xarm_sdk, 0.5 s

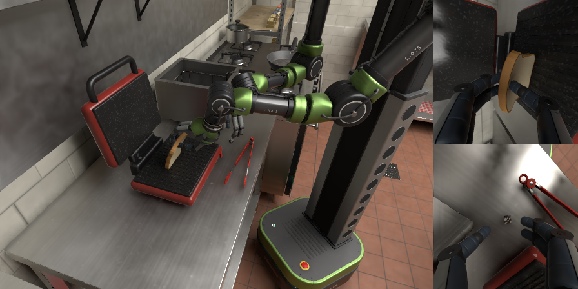R 413 -213 61, 0 0 -100, 2 100 0, 50, tips 0 -34 145, 12 33 146, -12 33 146. L 670 -118 155, 58 -59 -56, -39 40 -83, 10, tips 0 14 145, 12 -13 146, -12 -13 146. Camera 871 575 703, -35 -70 -62, -90 44 1
right.set_servo_cartesian([412.8, -213.4, 60.6, -179.8, 0.1, 178.6])
right.set_gripper_position(337)
right.move_thumb(0.0, -34.1, 145.4)
right.move_index(11.5, 33.0, 146.3)
right.move_middle(-11.5, 33.0, 146.3)
left.set_servo_cartesian([669.6, -117.6, 154.7, -124.2, -0.1, -135.7])
left.set_gripper_position(68)
left.move_thumb(0.0, 13.9, 144.8)
left.move_index(11.5, -13.2, 146.0)
left.move_middle(-11.5, -13.2, 146.0)

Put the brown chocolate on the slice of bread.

right.set_servo_cartesian([412.9, -214.5, 60.8, -180.1, 0.0, 178.6])
right.set_gripper_position(347)
right.move_thumb(0.0, -35.3, 145.9)
right.move_index(11.5, 32.6, 146.3)
right.move_middle(-11.5, 32.6, 146.3)
left.set_servo_cartesian([645.1, -92.4, 121.3, -127.6, 0.2, -135.7])
left.set_gripper_position(62)
left.move_thumb(0.0, 13.4, 144.7)
left.move_index(11.5, -13.1, 145.5)
left.move_middle(-11.5, -13.1, 145.5)
